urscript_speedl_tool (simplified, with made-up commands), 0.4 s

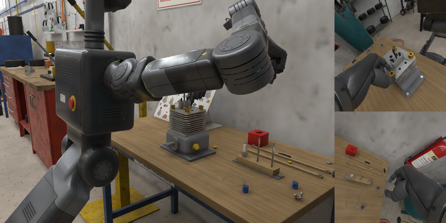R 304 121 869, 0 100 0, 93 0 38, 14, tips 14 27 124, 15 68 125, 7 43 74, -10 40 66, -22 39 59. L 101 268 1232, -25 97 -7, -25 1 97, 5, tips 15 -32 124, 16 -61 126, 6 -44 67, -10 -41 59, -21 -41 54. Base. Camera 1233, 0 24 97, 100 1 0

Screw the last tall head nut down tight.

right: speedl(in_tool([0.002, -0.002, -0.001, 0.00, 0.00, 0.00]), a=5)
right: rq_move(218)
right: set_thumb([0.000, 0.000, 0.000])
right: set_index([0.000, 0.000, 0.000])
right: set_middle([0.000, 0.000, 0.000])
right: set_ring([0.000, 0.000, 0.000])
right: set_little([0.000, 0.000, 0.000])
left: speedl(in_tool([0.003, 0.002, 0.000, -0.01, -0.02, 0.01]), a=5)
left: rq_move(255)
left: set_thumb([0.001, -0.012, -0.003])
left: set_index([0.001, 0.011, -0.003])
left: set_middle([0.000, 0.000, -0.005])
left: set_ring([0.000, -0.002, -0.005])
left: set_little([-0.001, -0.002, -0.003])
set_base([0.000, 0.000, 0.000])
